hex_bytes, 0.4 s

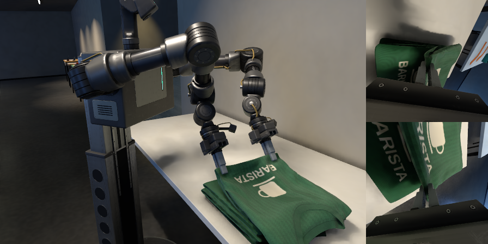R 117 421 852, 25 81 -53, 34 -58 -74, 8. L 309 420 941, 25 81 -53, 34 -59 -73, 8. Base. Camera 555, -1 28 96, 100 4 0

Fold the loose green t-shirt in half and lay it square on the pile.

8066678378577FB804F5580765E83484C7FF7FEF67800800800
